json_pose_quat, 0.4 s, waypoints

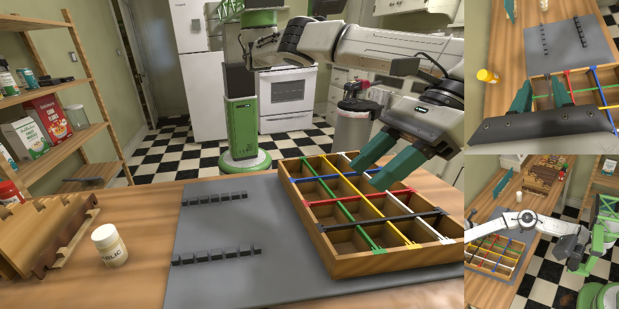R 1009 -41 1044, -7 -65 -75, -99 10 0, 40. Base. Camera 1243 -296 1247, -87 14 -47, 20 98 -8
{"arm": {"position": [1.009, -0.041, 1.044], "rotation": [0.262, 0.627, -0.696, 0.234], "gripper": 0.040}, "base": [0.000, 0.000, 0.000]}

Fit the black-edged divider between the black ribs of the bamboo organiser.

{"arm": {"position": [1.013, -0.068, 1.049], "rotation": [0.266, 0.626, -0.695, 0.234], "gripper": 0.094}}
